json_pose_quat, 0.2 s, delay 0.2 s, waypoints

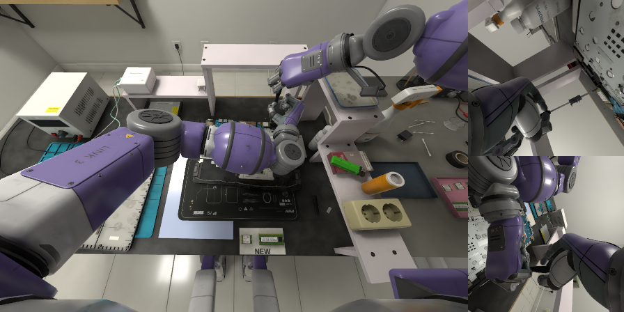R 538 -140 203, 58 7 -81, -14 99 -1, 21, tips 15 29 124, 24 65 125, 6 66 125, -10 41 66. L 550 -135 138, 90 43 -11, -44 89 -9, 0, tips 17 -36 108, 19 -55 108, 6 -45 63, -10 -43 56. Base. Head 0 63. Camera 163 0 505, 45 0 -89, 0 -100 0
{"right": {"position": [0.538, -0.140, 0.203], "rotation": [0.306, -0.068, 0.949, 0.015], "gripper": 0.021, "thumb": [0.015, 0.029, 0.124], "index": [0.024, 0.065, 0.125], "middle": [0.006, 0.066, 0.125], "ring": [-0.010, 0.041, 0.066]}, "left": {"position": [0.550, -0.135, 0.138], "rotation": [0.656, -0.198, 0.718, 0.120], "gripper": 0.000, "thumb": [0.017, -0.036, 0.108], "index": [0.019, -0.055, 0.108], "middle": [0.006, -0.045, 0.063], "ring": [-0.010, -0.043, 0.056]}, "base": [0.000, 0.000, 0.000], "head": [-0.001, 1.099]}

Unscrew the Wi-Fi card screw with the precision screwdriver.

{"right": {"position": [0.536, -0.138, 0.203], "rotation": [0.306, 0.090, 0.947, -0.033], "index": [0.024, 0.064, 0.125], "middle": [0.007, 0.065, 0.125]}, "left": {"position": [0.550, -0.135, 0.137], "rotation": [0.656, -0.196, 0.719, 0.120], "thumb": [0.022, -0.065, 0.083], "index": [0.026, -0.028, 0.085]}, "head": [-0.002, 1.097]}
